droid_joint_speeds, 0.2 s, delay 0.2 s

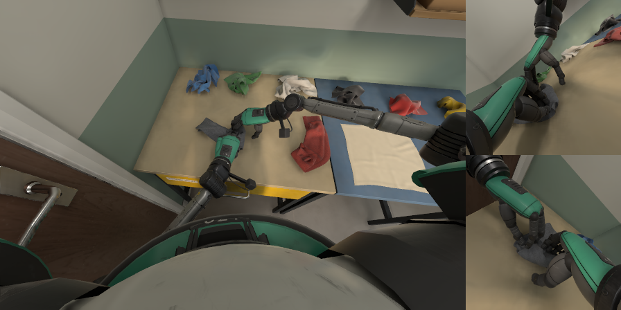R joints 58 55 -80 98 102 -35 -50, 456 -109 814, 5 17 -98, 31 94 18, 60, tips 15 9 124, 21 85 125, 4 85 125, -12 85 122, -28 88 109. L joints -5 11 -45 107 -45 -31 50, 414 -67 804, 53 -22 -82, -76 31 -57, 2, tips 15 -38 125, 21 -55 126, 4 -55 125, -13 -56 121, -28 -58 109. Torso joints 286. Base. Head -8 57. Camera 103 -9 1321, 46 -7 -88, -13 -99 1

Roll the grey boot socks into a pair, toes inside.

[-0.01, -0.01, 0.00, -0.02, 0.01, 0.00, -0.02, 0.37, 0.000, 0.000, 0.000, 0.000, 0.000, 0.000, 0.000, 0.000, 0.000, 0.000, 0.000, 0.000, 0.000, 0.000, 0.000, 0.00, 0.00, 0.00, 0.00, 0.00, 0.00, 0.00, 0.97, 0.000, 0.000, 0.000, 0.000, 0.000, 0.000, 0.000, 0.000, 0.000, 0.000, 0.000, 0.000, 0.000, 0.000, 0.000, 0.000, 0.000, 0.000, 0.00, 0.00, 0.00]
